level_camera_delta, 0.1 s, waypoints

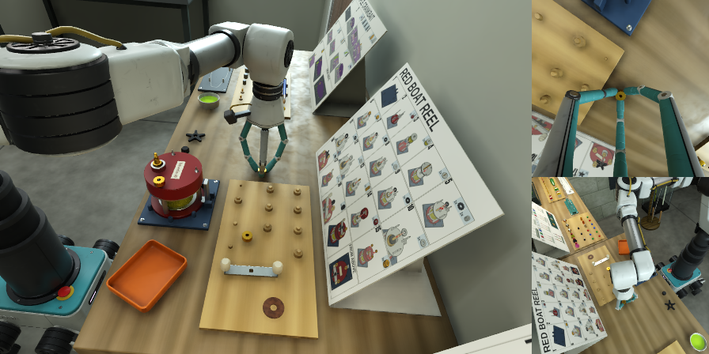R 22 516 583, 0 100 0, 2 0 100, 15, tips 0 -13 199, 12 7 199, -13 8 200. Base. Camera 530, 4 68 73, 100 -6 0

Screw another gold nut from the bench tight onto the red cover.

R500500500500500500485t500507498i490494497m511493495 B500500500
